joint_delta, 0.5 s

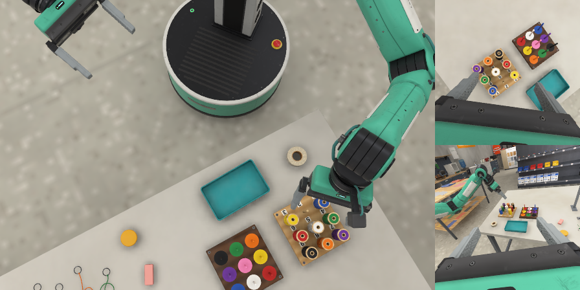R joints 48 33 -28 121 -95 61 -9, 542 -38 348, 26 93 -26, 96 -28 -3, 110. L joints 42 53 -17 101 -127 100 24, 640 476 199, 43 5 -90, 12 -99 0, 109. Torso joints 603. Camera 764 284 998, -20 -8 -98, -40 92 0

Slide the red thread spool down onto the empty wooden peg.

done
